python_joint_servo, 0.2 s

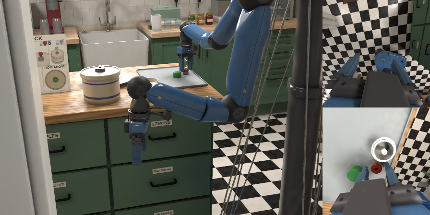R joints 55 37 61 1 -95 -12, 417 -688 41, 4 -4 -100, -68 -74 0, 48. L joints 22 3 111 0 -112 -17, 423 354 32, 4 2 -100, 9 -100 -1, 94. Torso joints 756. Base. Camera 109 1520 638, 19 -92 -35, -98 -19 -3
right.servo_j([0.955, 0.648, 1.071, 0.012, -1.664, -0.209])
right.gripper.move(0.048)
left.servo_j([0.382, 0.051, 1.939, -0.002, -1.948, -0.294])
left.gripper.move(0.094)
torso.move(0.756)
base.move(0.000, 0.000, 0.000)

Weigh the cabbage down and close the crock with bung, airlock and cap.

right.servo_j([0.955, 0.651, 1.064, 0.013, -1.662, -0.207])
right.gripper.move(0.008)
